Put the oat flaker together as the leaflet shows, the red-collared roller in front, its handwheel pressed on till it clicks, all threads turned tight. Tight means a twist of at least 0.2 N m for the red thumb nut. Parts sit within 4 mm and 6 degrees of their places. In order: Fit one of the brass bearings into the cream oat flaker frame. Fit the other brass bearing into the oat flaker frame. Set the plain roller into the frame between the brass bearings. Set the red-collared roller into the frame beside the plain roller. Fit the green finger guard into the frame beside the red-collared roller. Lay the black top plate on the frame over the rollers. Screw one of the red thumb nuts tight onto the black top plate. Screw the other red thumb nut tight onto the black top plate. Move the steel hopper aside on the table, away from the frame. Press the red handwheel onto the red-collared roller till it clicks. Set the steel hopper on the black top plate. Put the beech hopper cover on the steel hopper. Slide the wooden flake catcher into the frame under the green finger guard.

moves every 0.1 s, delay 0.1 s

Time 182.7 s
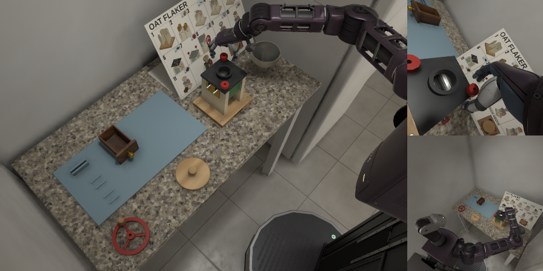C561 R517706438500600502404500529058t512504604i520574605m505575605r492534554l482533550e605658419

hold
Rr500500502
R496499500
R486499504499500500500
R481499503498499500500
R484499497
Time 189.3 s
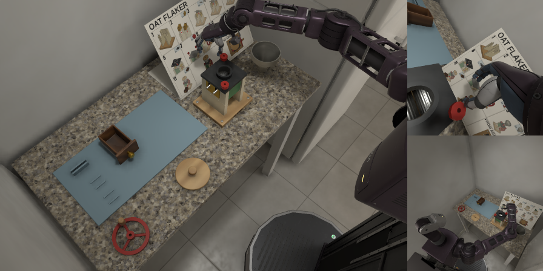C561 R508706444500600500404500529051t512512605i520574605m505575605r492534555l482533550e594659416

R512500490t499491499e516500505
R508500486t502491500e511500504
R504500486t504492500
Rt506494501
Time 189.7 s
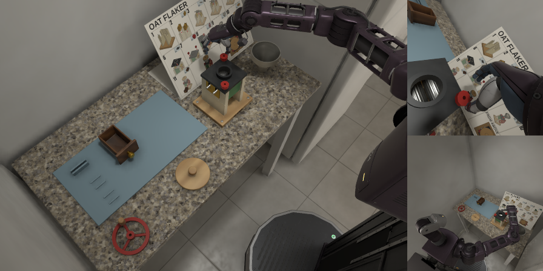C561 R512706441500600500404500529059t506503603i520574605m505575605r492534555l482533550e599658417

Rt508498501
R500499498t506501501
Rt504503500
R499499496t503504500
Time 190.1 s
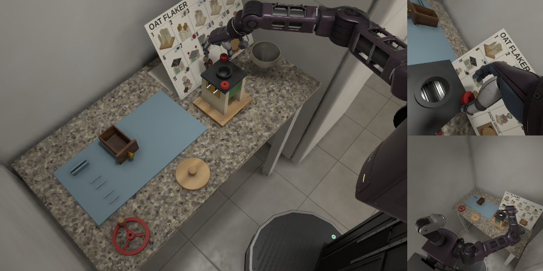C561 R512706440500600500404500529063t513499604i520574605m505575605r492534555l482533550e599658417

R495500492t502505500
R491500490t502505501
R487499492t502506501
R486499498t501507501
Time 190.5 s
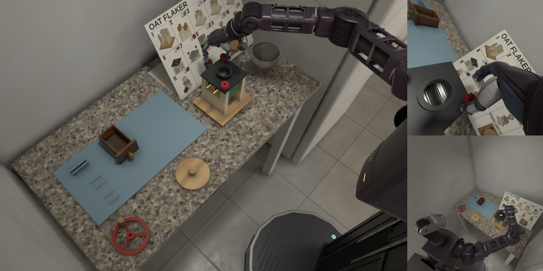C561 R510706438500600500404500529063t514499604i520574605m505575605r492534555l482533550e597659416

R487500504t499508501
R491500508t498506500
R495499510t496505500
R500499512t495503499
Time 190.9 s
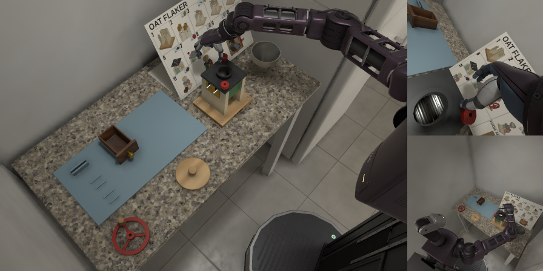C561 R505706439500600500404500529055t516507605i520574605m505575605r492534555l482533550e591658414

R505499511t495500499
R509499508t496498499
R513499504t497496500
R514500499t497493500
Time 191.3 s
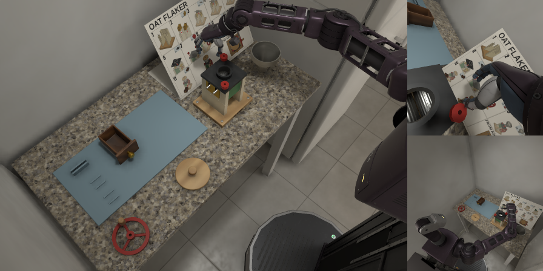C561 R507706444500600500404500529052t512511604i520574605m505575605r492534555l482533550e593658415

R513500494t499493500
R511500489t502492500
R507500486t503492500
R501499484t505493500
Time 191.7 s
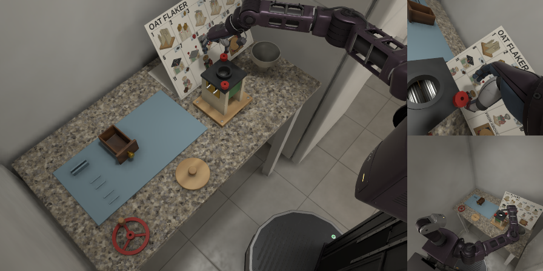C561 R512707443500600500404500529057t507505604i520574605m505575605r492534555l482533550e599659417

R495499484t506496500
R491499487t506500501
R487499492t506502501
R486499498t505505501
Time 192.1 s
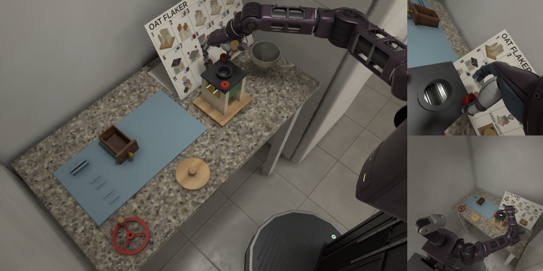C561 R510707438500600500404500529065t513497604i520574605m505575605r492534555l482533550e597659416

R487499503t502506501
R490499508t499507500
R495499511t497505500
R500500512t495504500
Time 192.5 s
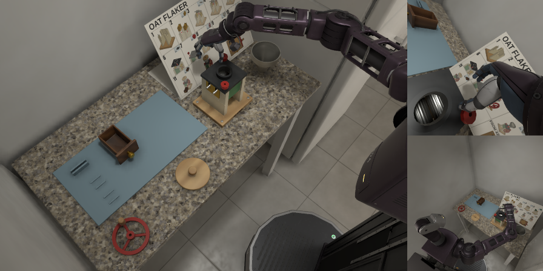C561 R505706439500600500404500529059t519503605i520574605m505575605r492534555l482533550e591659414

R505500512t493503500
R510500509t492500500
R514500505t492498499
R518500501t493495499
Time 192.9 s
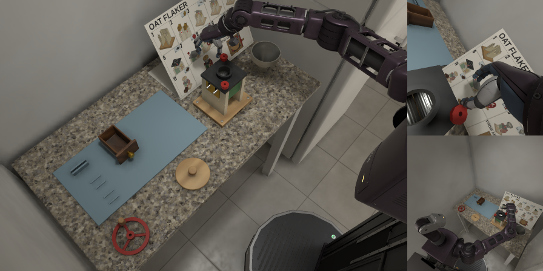C561 R506706444500600500404500529051t514511605i520574605m505575605r492534555l482533550e593659415

R520500497t496492499
R518500491t499490500
R511499485t502494500e516496506
R504500484t503499500e510497503
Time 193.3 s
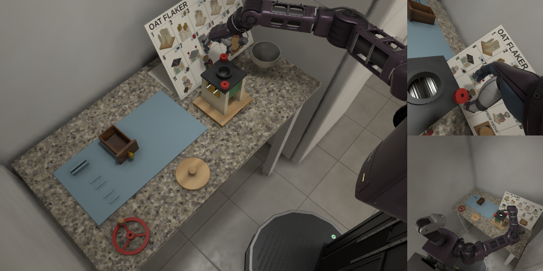C561 R514707442500600500404500529058t509504604i520574605m505575605r492534555l482533550e601659418

R501499490t503501500
hold
hold
R497499499
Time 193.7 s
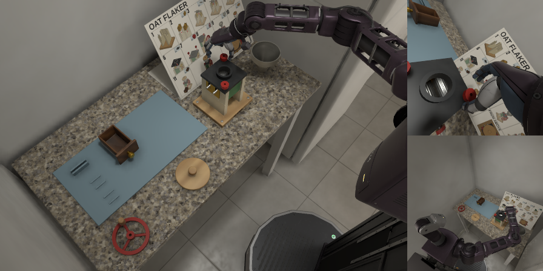C561 R514707439500600500404500529059t512504604i520574605m505575605r492534555l482533550e601658418

R493499499
R491499496
R490499492t501502501
R488499492t502504501
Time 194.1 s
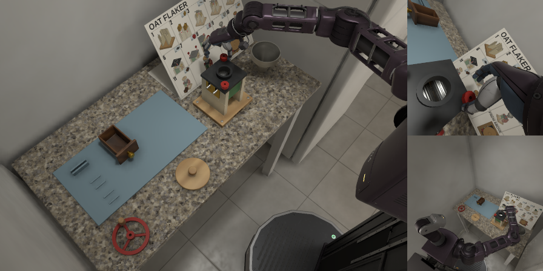C561 R512707439500600500404500529062t511500604i520574605m505575605r492534555l482533550e598659417

R486499495t503506501
R485499501t502509501
R487499506t500511501
R492500510t498511500
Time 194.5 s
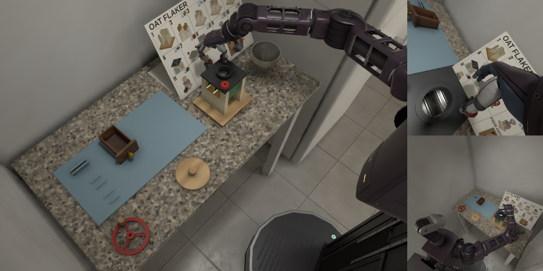C561 R506706438500600500404500529062t516500604i520574605m505575605r492534555l482533550e592659415

R497500513t496508500
R503499512t495504500
R508499510t496500500
R513499509t499496500
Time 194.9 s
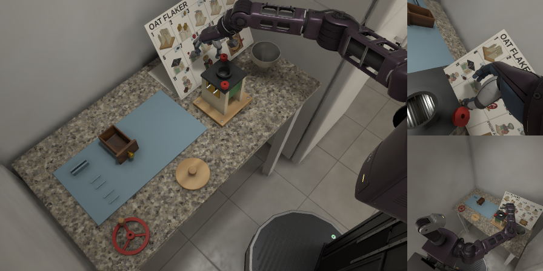C561 R506707443500600500404500529052t513510605i520574605m505575605r492534555l482533550e591659414

R516499508t500494500
R517499499t500493500
R516499490t500497500
R511499483
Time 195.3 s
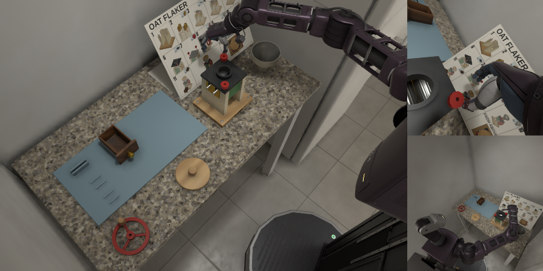C561 R512707445500600500404500529057t512505605i520574605m505575605r492534555l482533550e598659417

R506499481t501500500
R502500486
hold
R500499498
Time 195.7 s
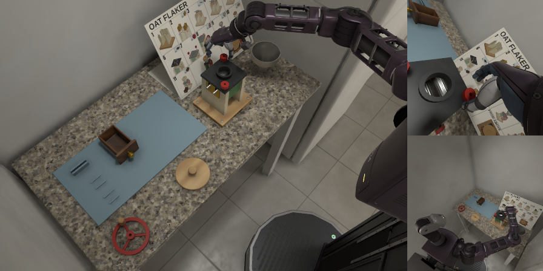C561 R514707439500600500404500529058t513504605i520574605m505575605r492534555l482533550e601659418

hold
R501499498t500505500i500493500m500494500
R506499496t500500499i500499500m500497500
R512499494500498500500t500506500i500496500m500497499r500500499l500500499
R510499496500485500500t500503500i500495500m500495500r500500501l500501500
